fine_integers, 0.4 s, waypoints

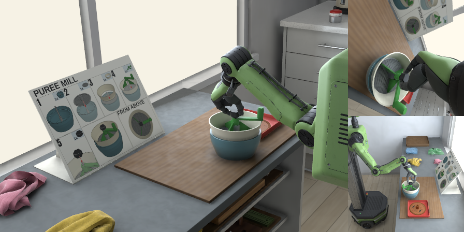R 586 -411 147, -20 -51 -84, 97 0 -24, 15, tips 15 25 124, 15 66 125, 6 43 72, -10 40 64. Base. Camera -189 808 764, 59 -70 -40, -78 -62 -5
58617,-41063,14743,19326,20659,-7805,1523,1531,2455,12414,1540,6633,12491,600,4324,7210,-993,4004,6406,0,0,0

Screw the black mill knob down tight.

58635,-41302,14851,26955,16489,-5690,23,1714,4441,11848,1836,4771,11884,601,4325,6830,-992,4004,5972,-5,0,-1
